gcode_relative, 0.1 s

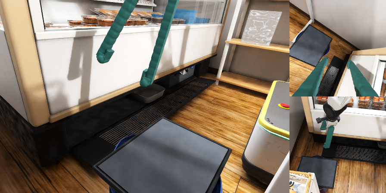R 650 -612 459, 23 -26 -94, 33 -89 33, 115. Camera 1005 -272 616, -72 -53 -45, -62 78 8

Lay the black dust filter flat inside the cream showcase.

G91 G1 X-10.7 Y2.0 Z-7.2 A-1.8 B-1.7 C3.0 S75.3
